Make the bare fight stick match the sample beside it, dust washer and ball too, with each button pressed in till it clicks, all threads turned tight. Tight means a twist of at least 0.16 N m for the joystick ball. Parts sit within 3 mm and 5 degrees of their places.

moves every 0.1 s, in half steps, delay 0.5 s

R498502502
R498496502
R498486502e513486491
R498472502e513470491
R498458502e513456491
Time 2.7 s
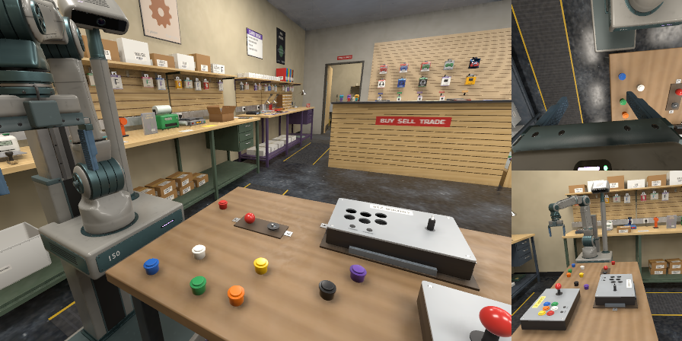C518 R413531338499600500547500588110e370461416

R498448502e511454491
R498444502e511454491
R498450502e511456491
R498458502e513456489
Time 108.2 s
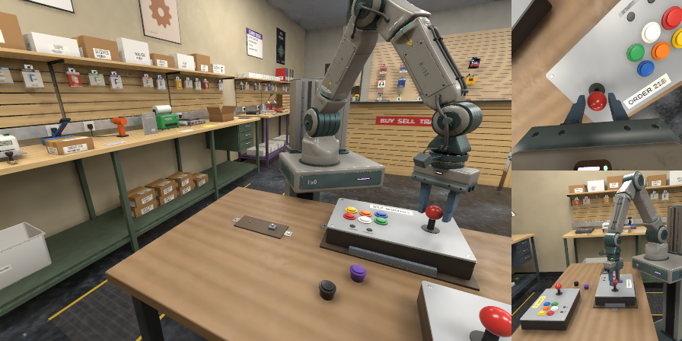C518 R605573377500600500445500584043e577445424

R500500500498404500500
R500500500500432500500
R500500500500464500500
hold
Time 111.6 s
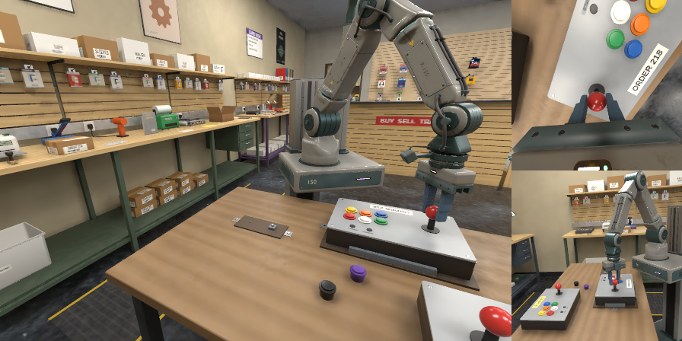C518 R605573377500600500504500600033e581445426

R502500500500540500500
R502500500502540500500
R502500500500544500500
R502500500500570498500
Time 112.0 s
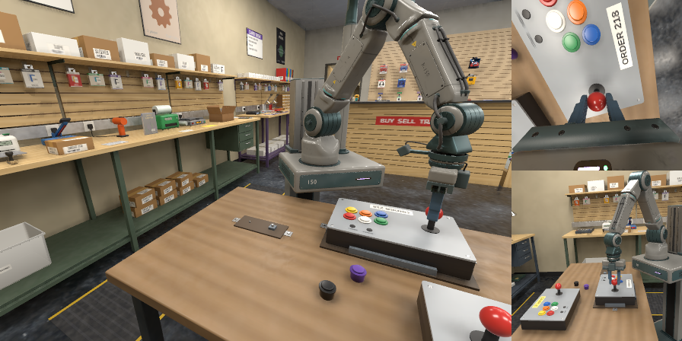C518 R605573377499600500570500571033e587445428

R502500500500598498500
R502500500502616498500
R502500500502618498500e543510515
R502500500500620498500
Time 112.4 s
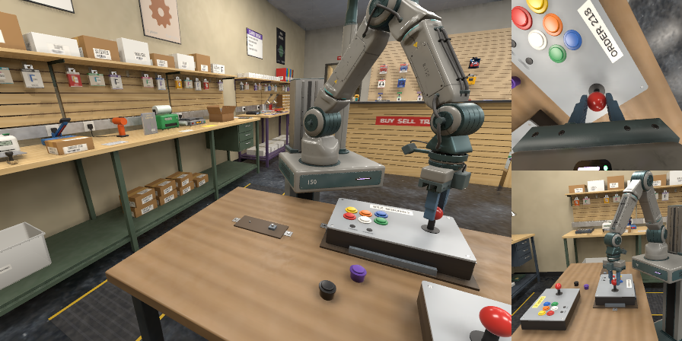C518 R605573377500600500588500547033e590445429

R502500500500620500500
R502502500500620500500
R502502500500618498500
R502502500500618498500
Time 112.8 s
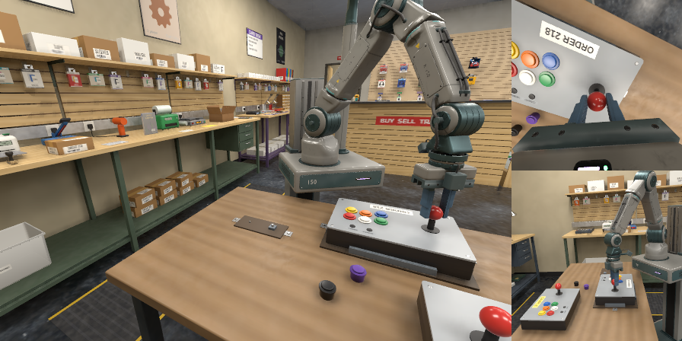C518 R605573377500600500599500488033e595446432

R502502500502620498500
R502502500502620500500
R502502500502620500500
R502502500500620500500e551528517
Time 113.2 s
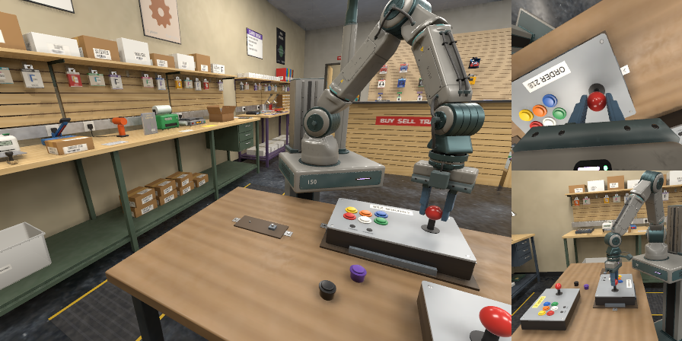C518 R605573377500600500558500418033e604448435

R502502500500616500500
R502502500500602500500
R502502500500580500500
R502502500500546500500
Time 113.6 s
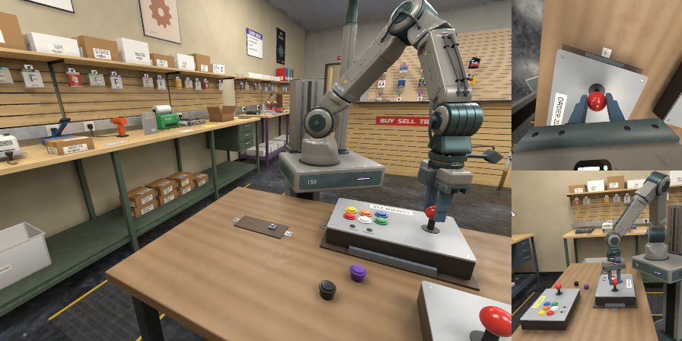C518 R605573377500600500478500402033e611452438

hold
hold
hold
R500500500500500500500
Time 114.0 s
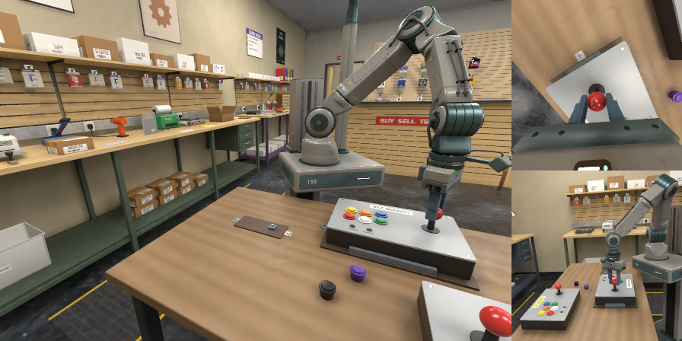C518 R605573376500600500415500447033e620457442

hold
hold
hold
R500500500500500500500
hold
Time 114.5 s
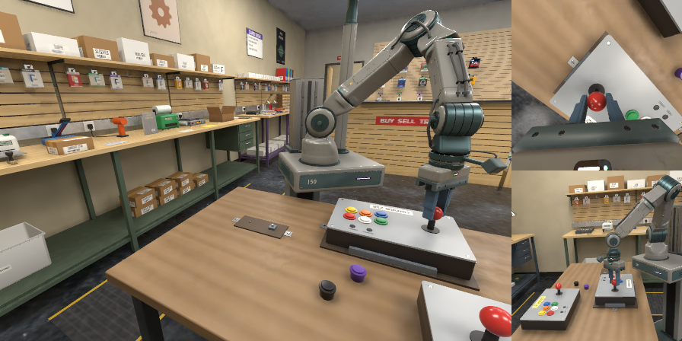C518 R605573376500600500406499465033e623458443

hold
hold
R500500500500498500510
hold
hold
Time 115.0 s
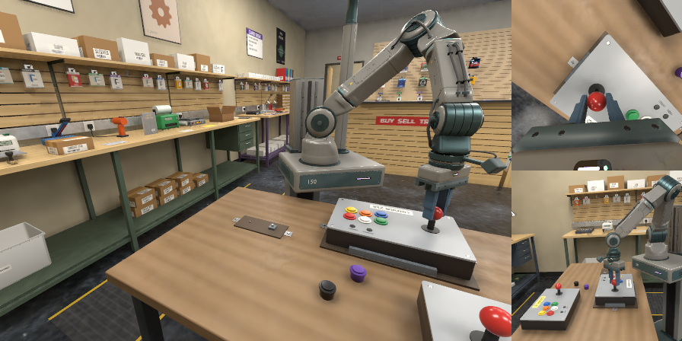C518 R605573376500600500406500466033e623458443

hold
R498500500500492500500
R500502502500462500500
R500502502500430500500
R500500500500402500500
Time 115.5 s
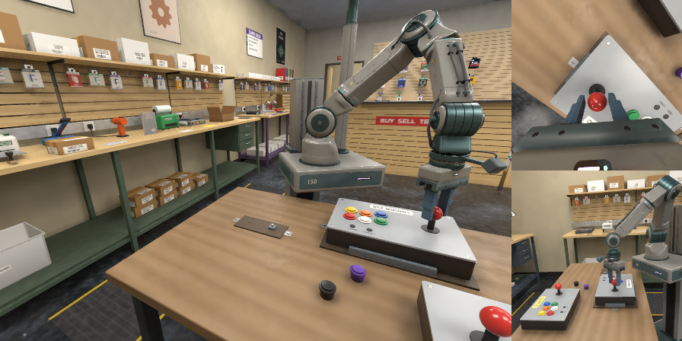C518 R605573376500600500406500466043e623458443

R500500500500388500500
R500500500500382500500
R500500500500380500500
R500498500500380500500
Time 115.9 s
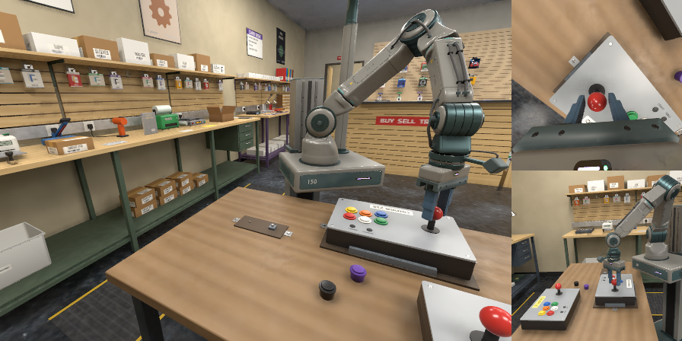C518 R605573376500600500410500457043e621458442

R500498500498380500500
R500498500498382500500
R498500500500382500500
R498500500500380500500e467490486
